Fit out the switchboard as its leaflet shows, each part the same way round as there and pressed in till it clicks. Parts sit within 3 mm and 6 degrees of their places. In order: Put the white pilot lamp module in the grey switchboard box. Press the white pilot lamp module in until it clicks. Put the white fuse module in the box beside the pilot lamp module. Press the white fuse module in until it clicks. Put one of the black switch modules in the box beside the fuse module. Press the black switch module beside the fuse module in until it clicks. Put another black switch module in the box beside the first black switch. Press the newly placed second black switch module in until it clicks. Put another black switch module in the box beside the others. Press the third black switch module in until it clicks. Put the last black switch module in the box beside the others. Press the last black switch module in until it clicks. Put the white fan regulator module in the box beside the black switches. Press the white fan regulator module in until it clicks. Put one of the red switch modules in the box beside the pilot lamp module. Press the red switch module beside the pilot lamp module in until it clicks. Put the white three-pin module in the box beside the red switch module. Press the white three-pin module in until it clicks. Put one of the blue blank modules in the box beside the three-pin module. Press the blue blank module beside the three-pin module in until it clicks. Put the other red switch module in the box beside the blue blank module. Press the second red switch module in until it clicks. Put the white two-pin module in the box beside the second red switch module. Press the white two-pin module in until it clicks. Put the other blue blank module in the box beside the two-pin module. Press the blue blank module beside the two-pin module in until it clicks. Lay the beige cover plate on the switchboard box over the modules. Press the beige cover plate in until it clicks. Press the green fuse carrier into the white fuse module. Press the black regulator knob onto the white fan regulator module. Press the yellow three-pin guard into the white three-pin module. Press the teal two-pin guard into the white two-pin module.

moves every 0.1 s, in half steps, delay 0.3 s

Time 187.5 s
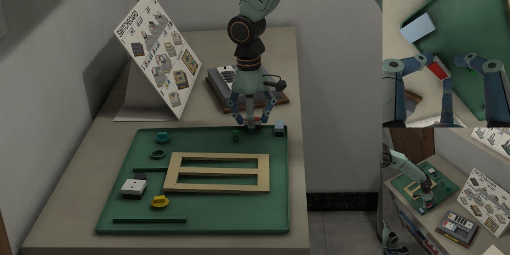C527 R521682617500600500408500462042t500468646i520511644m474519646e568553591

R504474586498586499500
R506490590500590497500m507488496
R506496593501592498500
R507500592503592500500
R506500590501592498500
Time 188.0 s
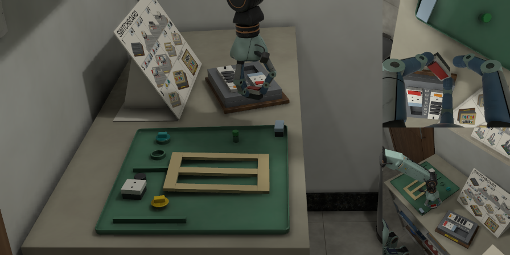C527 R522668635500600499403500523040t500468646i518510643m474519646e575549593

R506500590501592498500
R506502593503592500500m507487496
R507502592503592500500
R507500589503592500500
R507500592503592500500
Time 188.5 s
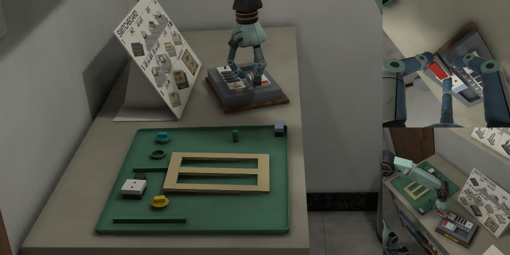C527 R524667661500600500456500590041t500468646i518510643m473518646e572555606

R506502590502590501500
R506506590502590501500
R505508582503582500500
R505512561503562500500
R502516537502540501500
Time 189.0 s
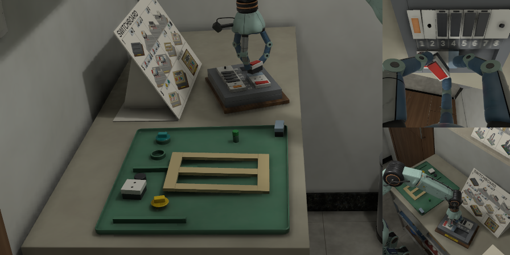C527 R526668686500600500541500591041t500468647i518510643m472517646e571565620

R501512517500520500500
R500504506
hold
Rm507488497
hold
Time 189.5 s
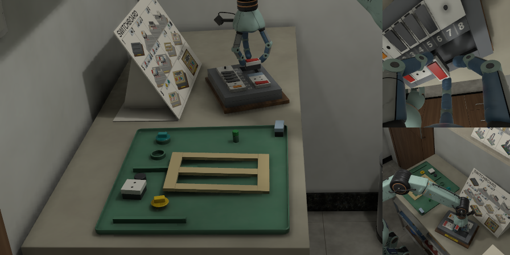C527 R527671698500600500575500566041t500468647i518510643m472517646e570574630

R500506503497502500500
R499512504492502501500
R499518504492502501500
R502520501
R501512498
hold
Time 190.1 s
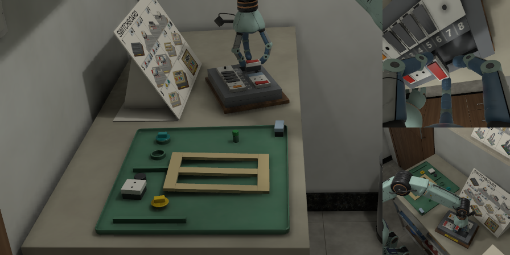C527 R527672698500600498575501566041t500468647i518510643m471517647e569576632

hold
hold
R500510500497498497500
R500518500494496498500
R500516500
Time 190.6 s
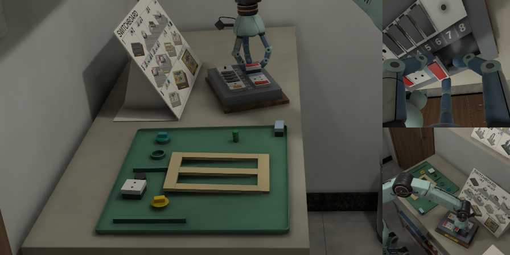C527 R527675698500600496576503565041t500468647i518510643m471517647e569578633

R500510500502500501500
R500510497504500501500
R500508497507500501500t500507498m507492498
Rt500502499m502497499
Rt500499500i501501500m499500500
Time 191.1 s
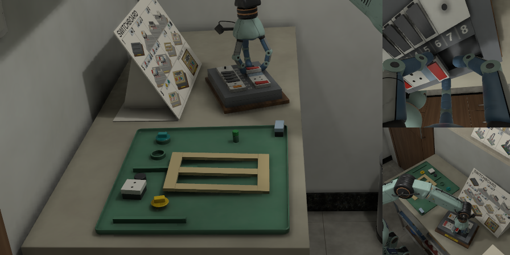C527 R527678698501600494574503567041t500468647i518510643m471517647e568580634

Rt500497500i503502500m497501500
Rt500495500i505503500m496502500
Rt500489500i514508502m491505500
Rt500492500i514508503m493504500
Rt500496500i512507503m497502500
